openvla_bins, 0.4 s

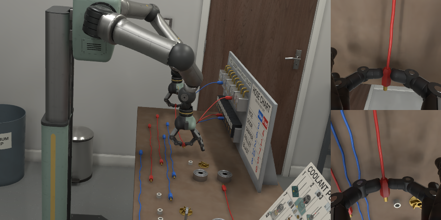R 81 158 1869, -4 94 33, 100 2 7, 8, tips 0 -16 128, 23 84 142, 0 10 128, -23 81 144. L 57 -15 2343, -3 93 35, -100 -3 -1, 8, tips 0 15 128, 23 -84 142, 0 -11 129, -23 -87 141. Base. Camera 818, 9 -94 -34

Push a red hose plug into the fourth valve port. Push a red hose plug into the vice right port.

118 60 103 130 124 124 0 128 128 128 128 126 130 128 128 128 128 128 128 121 93 77 101 193 115 0 128 128 128 128 131 129 128 128 128 128 128 128 128 128 128
